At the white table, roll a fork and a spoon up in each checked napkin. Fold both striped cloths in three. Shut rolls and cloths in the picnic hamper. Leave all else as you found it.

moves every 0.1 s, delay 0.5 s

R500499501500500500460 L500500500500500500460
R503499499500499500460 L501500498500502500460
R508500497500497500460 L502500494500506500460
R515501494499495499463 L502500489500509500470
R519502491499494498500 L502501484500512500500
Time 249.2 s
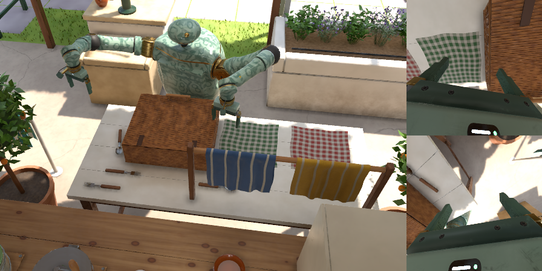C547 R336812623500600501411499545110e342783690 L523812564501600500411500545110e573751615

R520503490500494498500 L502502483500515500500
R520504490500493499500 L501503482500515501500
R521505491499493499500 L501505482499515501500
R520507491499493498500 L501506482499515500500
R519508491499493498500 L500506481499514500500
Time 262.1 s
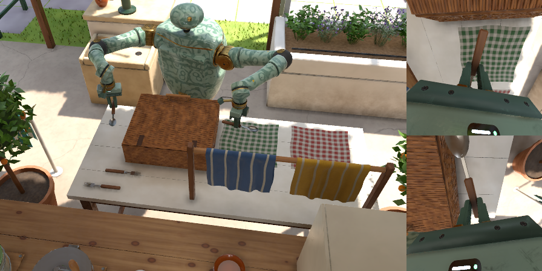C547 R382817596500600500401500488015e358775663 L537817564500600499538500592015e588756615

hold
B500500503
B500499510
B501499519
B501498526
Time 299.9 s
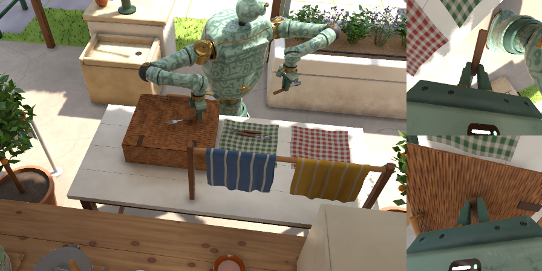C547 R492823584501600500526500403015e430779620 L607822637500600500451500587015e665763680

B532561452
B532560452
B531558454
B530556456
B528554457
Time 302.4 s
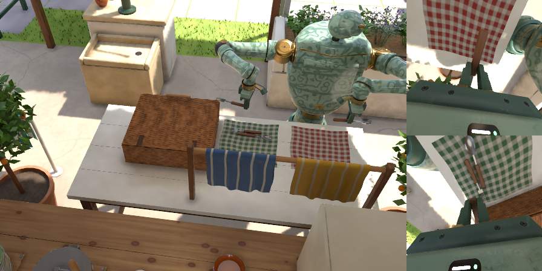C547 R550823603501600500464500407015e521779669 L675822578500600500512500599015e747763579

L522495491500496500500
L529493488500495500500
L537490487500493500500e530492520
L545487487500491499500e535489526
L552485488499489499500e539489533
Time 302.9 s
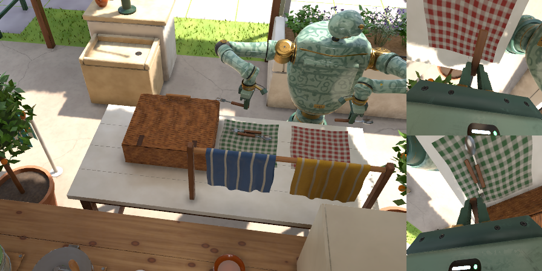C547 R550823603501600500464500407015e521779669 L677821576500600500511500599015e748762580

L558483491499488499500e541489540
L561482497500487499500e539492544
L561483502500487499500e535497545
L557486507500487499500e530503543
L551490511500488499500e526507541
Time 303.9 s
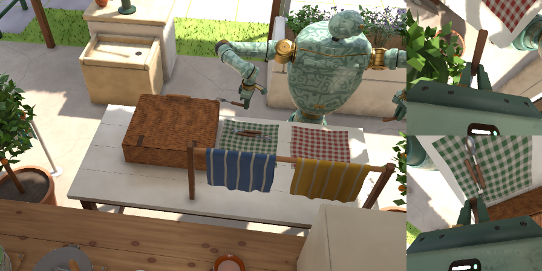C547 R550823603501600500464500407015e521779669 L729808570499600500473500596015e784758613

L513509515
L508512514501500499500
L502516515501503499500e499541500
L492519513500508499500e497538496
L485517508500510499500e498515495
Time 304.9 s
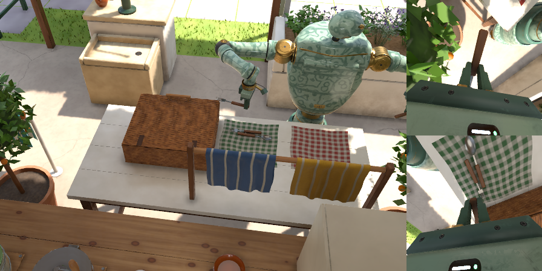C547 R550823603501600500464500407015e521779669 L747816586499600499466500594015e795789633

hold
hold
hold
hold
L500500500
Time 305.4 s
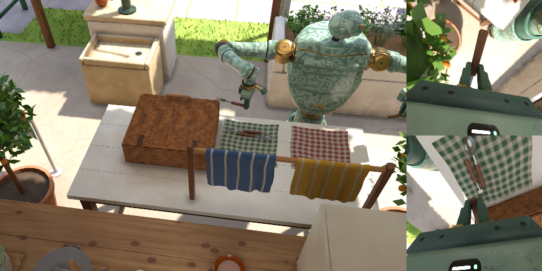C547 R550823603501600500464500407015e521779669 L742820587499600500477500597015e795790630

hold
L499500500
L498501499
L496502498
L494503498500499500500
L492504497
L490506496500499500500
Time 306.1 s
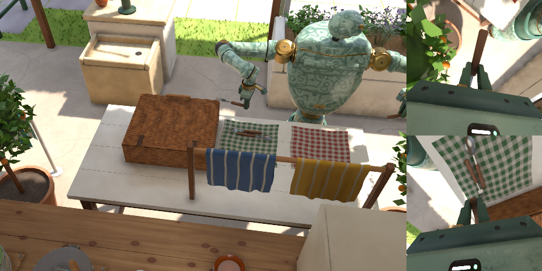C547 R550823603501600500464500407015e521779669 L741821587500600500478500598015e795789630

L486507495
L481508494499499501500
L475510492e486511475
L469510490500501500500e481509467
L461509489500502500500e475509460
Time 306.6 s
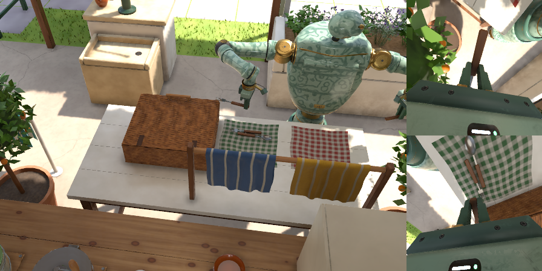C547 R550823603501600500464500407015e521779669 L738823586500600500477500597015e793791627

L453508489500503501500e468505456
L444506490500505501500e461502452
L437504493500508501500e454497451
L434502497500510501500e449491454
L436500500500510501500e448486460
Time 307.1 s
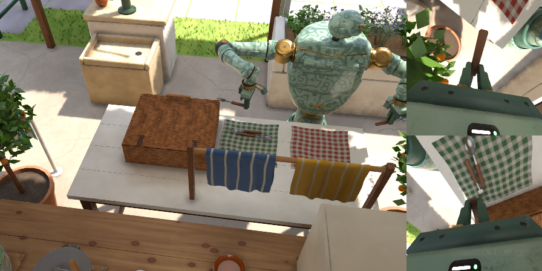C547 R550823603500600500464500407015e521779669 L724828581500600500477500597015e787798614

L439501504500510501500e449484467
L444502507500510501500e451483475
L449504508500510502500e456482481
L457506507501509502500e463482487
L466508505501508501500e471484491
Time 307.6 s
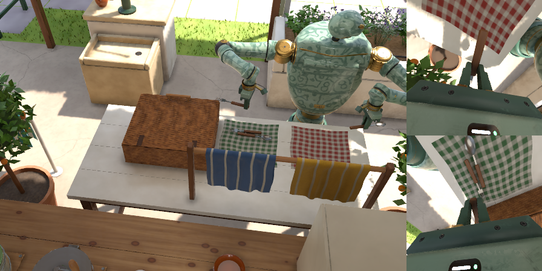C547 R550823603500600500464500407015e521779669 L692831577501600500490500600015e764797588

L477507502500506501500e480487495
L486506501500504502500e489492498
L493503500e496496499
hold
hold
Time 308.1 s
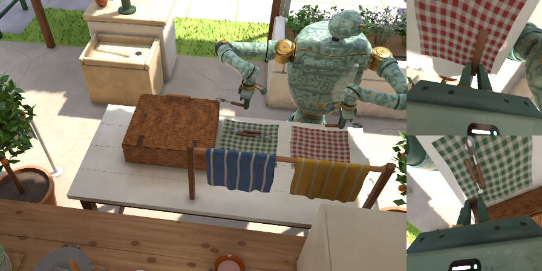C547 R550823603501600500464500407015e521779669 L665833580501600500508500600015e738786574

hold
hold
R508500499500499500500 L498503501
R516501497500498500500 L496508501
R523503496500497500500 L495512501
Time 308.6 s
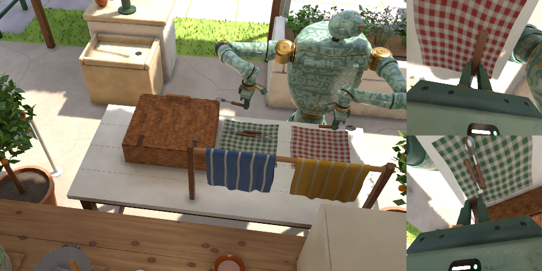C547 R550823603501600500464500407015e521779669 L660836580500600500513500599015e732782573

R528504495500496500500 L493515501
R531506495500496500500 L493516501
R531507495500496500500 L493516501
R531507495500496500500 L494517502501500501500
R530507495500496500500 L495517501
R530508495500496500500 L496517501
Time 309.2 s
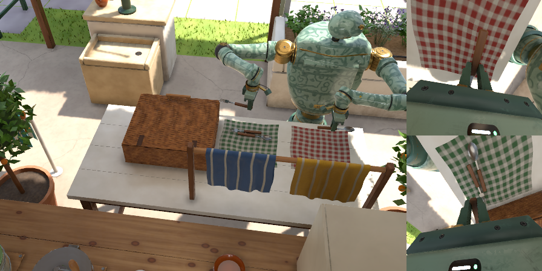C547 R556824602501600500467500406015e521782664 L658839580500600500513500599015e731784572

R530509494500496500500 L496516501
R529510494500496500500 L497516501
R529511494499496500500 L498517501500500501500e500518504
R529512495500496499500 L498517500
R529513495500496499500 L498517500500500501500
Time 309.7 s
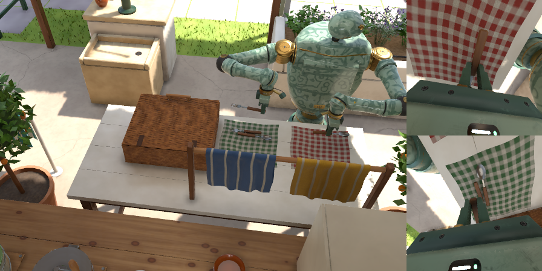C547 R573828599500600500474500403015e523789649 L655848580499600501513499599015e727792573

R526514495500497500500 L498516500
R524513496500497500500 L499515501499500501500
R518509497e509505487 L500511501
R512506498499498499500e506501492 L500507501500500501500
R506503500e504499496
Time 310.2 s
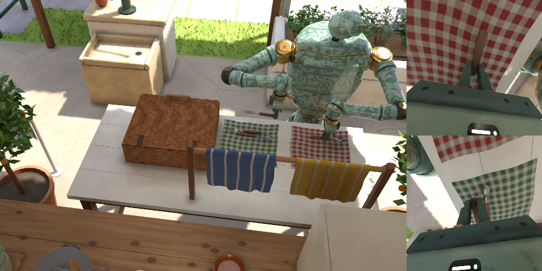C547 R589834595500600500482500402015e530797633 L653858581498600501513499599015e726800574

R501501501500500500500e501500499
hold
R500499500
R500499500 L501500500500500500530
hold
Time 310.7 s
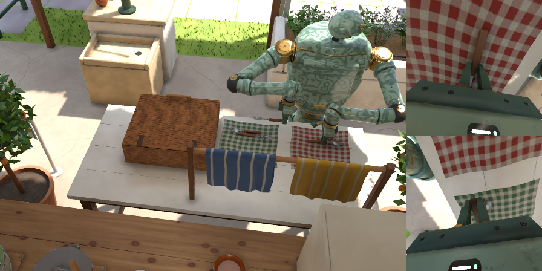C547 R601840593500600500487500401015e537801624 L652865581497600501513500599015e726805576

L500499500
hold
hold
L500500500
hold
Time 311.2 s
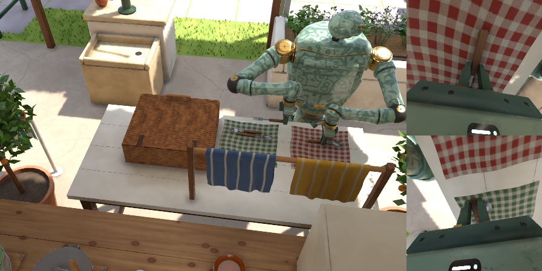C547 R601840593500600500487500401015e537801623 L652865581497600501513500599032e727806576

hold
R503500500 L501491500500500499500
R508501499 L502481500500500498500
R516503498e511501486 L506473500499500498500
R524505497e515500480 L511471500499500498500
R531506497e521501476 L520475500
R535506496e525499473 L527481500
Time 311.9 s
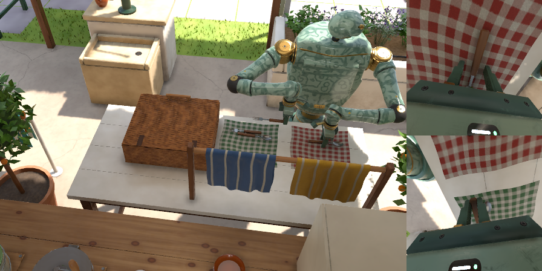C547 R601840593500600500487500401015e537801623 L652865581497600501513500599045e727805576

R536506496 L533486500
R536505496 L536490500500500499500
R536506497 L536492501
R536506497e530499479 L535492502
R536506496500500499500 L533493502
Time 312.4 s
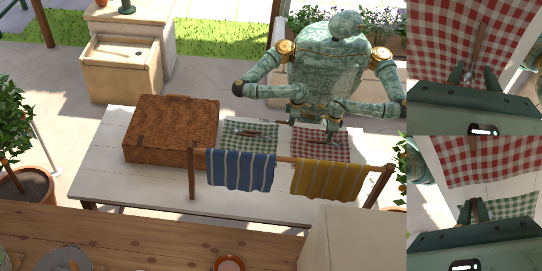C547 R609842592500600500487500401015e544802615 L656853580500600500513500599045e730795574

R536506496 L530494503
R536507496 L527495504e526500514
R536506496 L524495505
R536506496 L523496507
R535508496 L522496508
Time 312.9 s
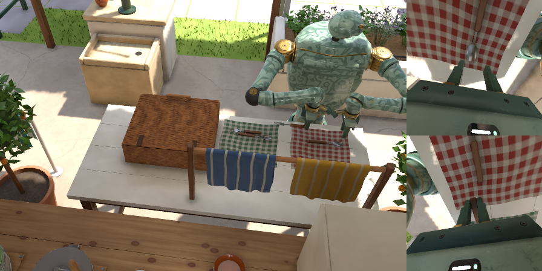C547 R631847589499600500487500401015e561803602 L676846580500600500513500599045e749790578

R530513496 L520497508
R524517497 L517498508
R515517499 L510499507
R506513500 L504499504
R501507500 L501499502
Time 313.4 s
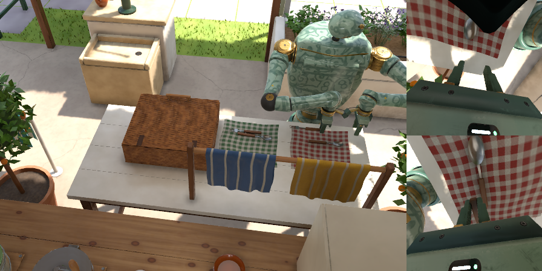C547 R651850587500600500487500401015e579805594 L691844583500600500513500599045e763789586

hold
hold
hold
R499501501501500500500 L500500500
R498504501
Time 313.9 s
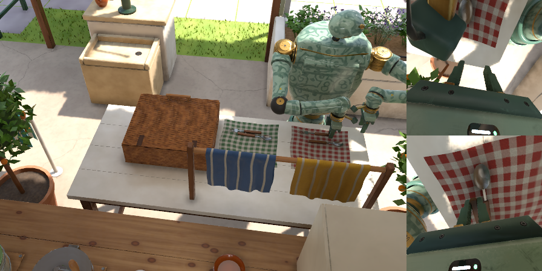C547 R662858586500600500487500401015e590810594 L698843586500600500513500599045e771788591

R498506501e497499499
R498508501e497497499
R499509500
R500509500
R500506500
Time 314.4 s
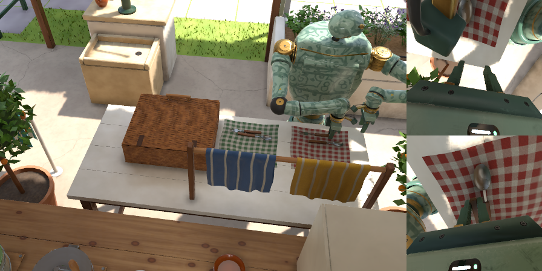C547 R662860586500600500487500401015e590811594 L698843586500600500513500599045e771787591

R500503500
hold
R500500501
R500500501
hold
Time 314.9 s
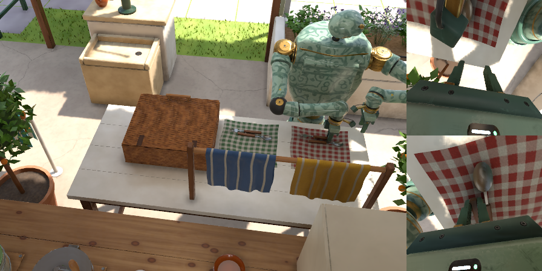C547 R661864586500600500487500401015e589811595 L698843586500600500513500599045e771787591

R500500500500500500510
R500499501500500500504
R500497501
R499494500
R499493500
R500492500
R500492501
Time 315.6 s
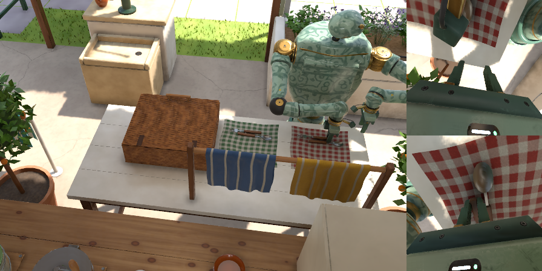C547 R661865586500600500487500401015e589812595 L698843586500600500513500599045e771787591

R500492501
R500493500
R500494500
R500496501
hold
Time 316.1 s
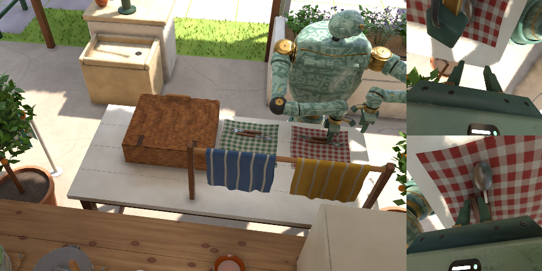C547 R661862586500600500487500401019e589810594 L698843586500600500513500599045e771787591

hold
hold
R495495502500500500517 L498501502500500500492
R489491505 L494503503
R483489509 L489505505500500500492
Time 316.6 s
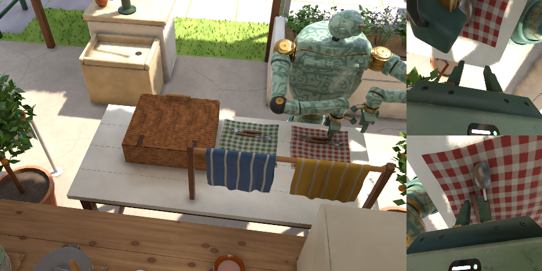C547 R661859586500600500487500401019e589809593 L698843586500600500513500599045e771787591

R478489511 L486507506
R476493512 L483508507
R475498513 L480509508
R474500514 L477511509
R474501514 L476512510
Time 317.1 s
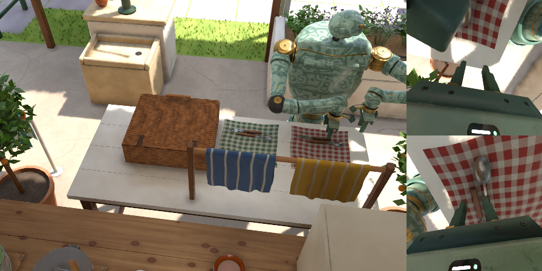C547 R658857587500600500487500401036e587808593 L697844587500600500513500599036e770788590

R476502514 L476512509
R478503514500500501500 L476512509
R480504512 L476511509
R482504510 L478510508
R486503508 L484508506
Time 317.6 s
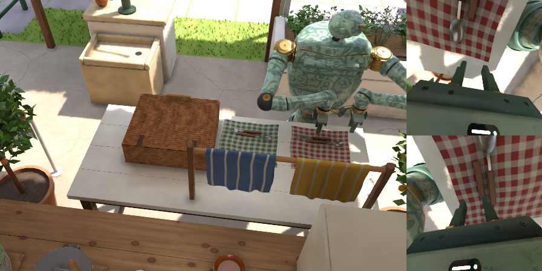C547 R645854594501600500487500401036e573806597 L686849591501600500513500599036e759792584

R492502505 L490505504
R497501503 L495502503e495505499
Le499505501
hold
hold
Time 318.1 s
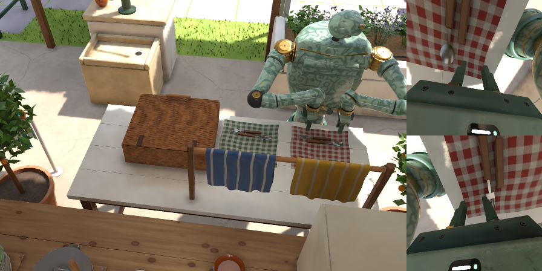C547 R633856600500600500487500401036e562807603 L673856596501600500513500599036e744796578

hold
hold
R500502500 L500503500
R500506500 L500506500
R500510501 L501509500
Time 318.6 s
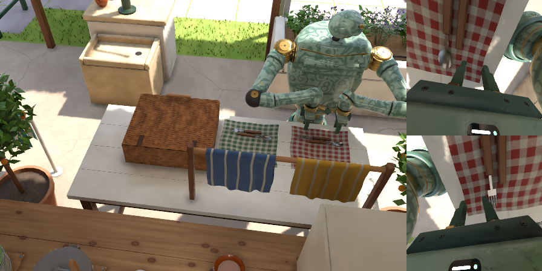C547 R632857601500600500487500401036e559807604 L671857596500600500513500599036e741799577

R500511501 L501512499
R500512501 L500513500
R500512500499500499500 L500512500
R500509500 L500509500
R500505501 L500505500
R501502501 L500502500
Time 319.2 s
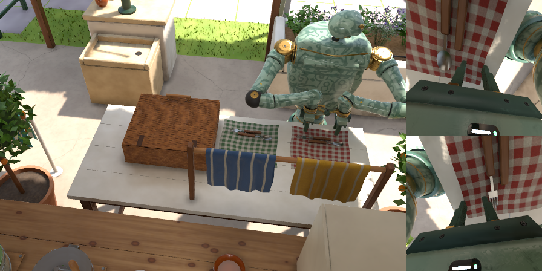C547 R632859601500600500487500401036e559809605 L672859596500600500513500599036e742801578

hold
R500500500
hold
hold
R500500500 L500501500
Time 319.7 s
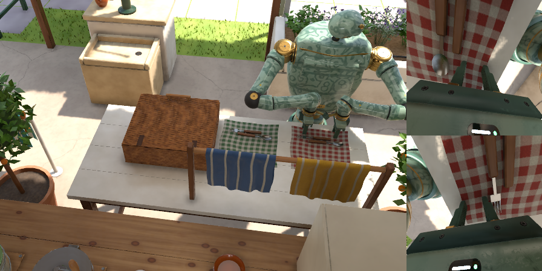C547 R632865602500600500487500401036e559812607 L672865596500600500513500599036e742805579

R500501500 L500502500
R500502501 L500502501
R500502501 L500502501
R500502500
R500502500
R500503500
hold
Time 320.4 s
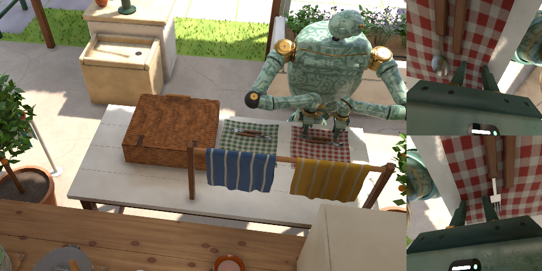C547 R632865601500600500487500401036e559812607 L672866596500600500513500599036e742805579

hold
R500502500500500500497 L500503501500500500497
hold
R500502500500500500497 L500502500500500500497
hold
R500502500500500500497 L500502500500500500497
hold
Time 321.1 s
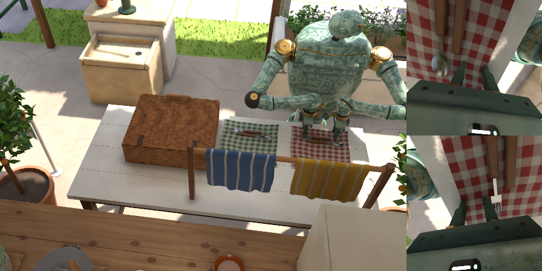C547 R632866602500600500487500401036e559813607 L672866596500600500513500599036e742805579

R500502500500500500497 L501502500500500500497
hold
R500502500500500500497 L500502500500500500497
hold
R500502500500500500497 L500502500500500500497
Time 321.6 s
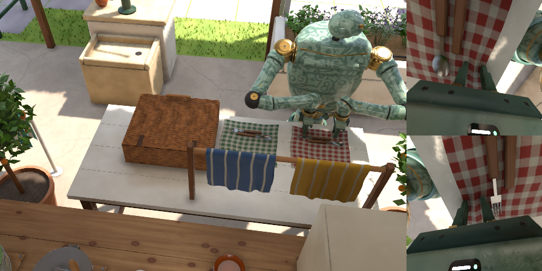C547 R632866602500600500487500401028e559813607 L671866596500600500513500599028e742805579

hold
R500502500500500500497 L501502500500500500497
hold
R500502500500500500497 L500502501500500500497
hold
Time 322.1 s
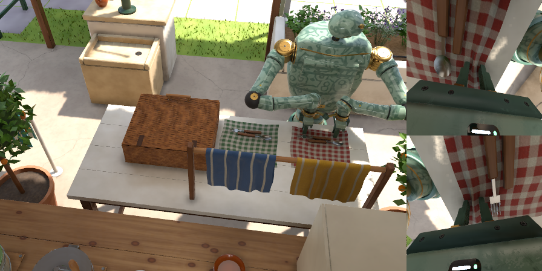C547 R632866602500600500487500401022e559813607 L671866596500600500513500599023e742805579

R500502500500500500497 L500502500500500500497
hold
R500502500500500500497 L501502500500500500497
hold
R500502500500500500497 L500503500500500500497
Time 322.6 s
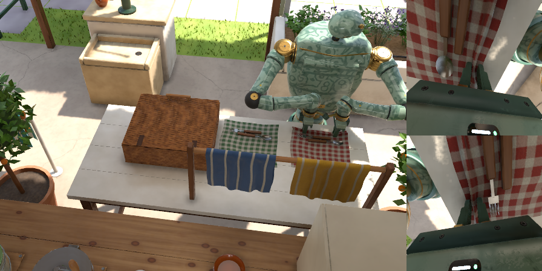C547 R632866602500600500487500401014e559813607 L671866596500600500513500599014e742806580

hold
L501502500
hold
hold
R500502500500500500508
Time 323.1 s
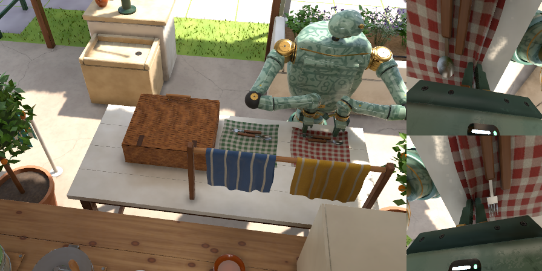C547 R632866602500600500487500401008e559813607 L671866596500600500513500599008e742806580

hold
L500503500
hold
hold
L501502500
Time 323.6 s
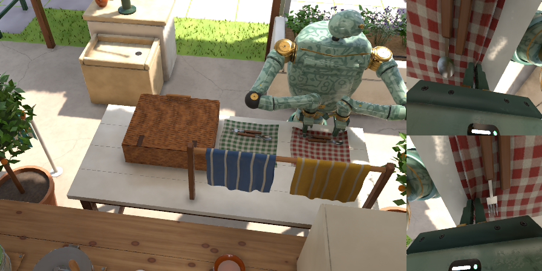C547 R632866602500600500487500401005e559813607 L671866596499600500513500599006e743806580

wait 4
L500503500
hold
hold
R499500500501500500500 L500500500501500499500
R499496499503500500500 L500497499503499499500
R499492498505500499500 L500493498505499499500
R499489498506500499500 L501490498506500499508
R499490497507500499500 L500491498507500499500
R500491496508500499500 L499492497508500499500
R499493495508500499500 L499493495508500499500
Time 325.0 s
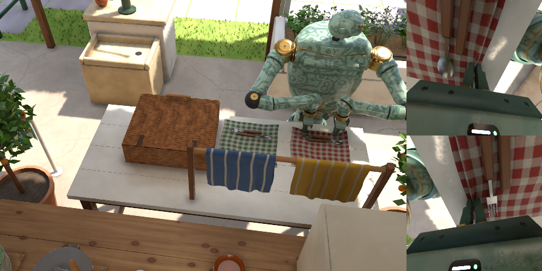C547 R632866602500600501487501401006e559813607 L671866596500600501513499599006e742805579

R499494495508500499500 L500493495508500499500
R499494495508500499500 L500494495508500499500
R499494494508500499500 L499495494508500499500
R499496494508500499500 L499496494508500499500
R500497494508500499500 L499496494508500499500
